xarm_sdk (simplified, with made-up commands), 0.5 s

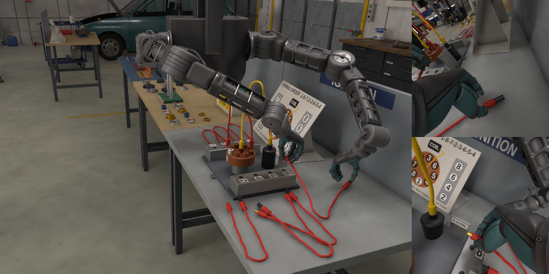R 410 224 924, -17 -3 -98, -14 99 0, 10, tips 16 33 124, 21 58 126, 4 59 125, -13 53 122. L 479 444 851, 2 21 -98, 78 60 15, 28, tips 15 -25 125, 21 -69 126, 4 -68 126, -12 -68 122. Base. Camera 1500 -335 1500, -90 20 -39, 21 98 2
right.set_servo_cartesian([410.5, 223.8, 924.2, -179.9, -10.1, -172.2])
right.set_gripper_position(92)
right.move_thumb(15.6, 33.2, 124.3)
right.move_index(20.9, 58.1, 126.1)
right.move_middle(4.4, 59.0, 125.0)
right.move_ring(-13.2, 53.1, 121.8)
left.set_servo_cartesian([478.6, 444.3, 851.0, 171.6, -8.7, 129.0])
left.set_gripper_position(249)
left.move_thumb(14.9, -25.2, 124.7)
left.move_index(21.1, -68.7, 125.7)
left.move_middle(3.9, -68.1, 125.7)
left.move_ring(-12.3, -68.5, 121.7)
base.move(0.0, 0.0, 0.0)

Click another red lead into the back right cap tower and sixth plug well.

right.set_servo_cartesian([410.5, 223.5, 924.1, -179.9, -10.1, -172.2])
right.set_gripper_position(0)
right.move_thumb(17.1, 50.0, 119.0)
right.move_index(20.2, 46.5, 122.1)
right.move_middle(4.0, 54.1, 122.7)
right.move_ring(-12.8, 52.1, 121.3)
left.set_servo_cartesian([477.0, 450.6, 817.3, 171.7, -8.9, 128.4])
left.set_gripper_position(248)
left.move_thumb(14.4, -24.4, 124.8)
left.move_middle(3.9, -68.6, 125.7)
left.move_ring(-12.6, -69.1, 121.7)
base.move(0.0, -0.1, 0.0)
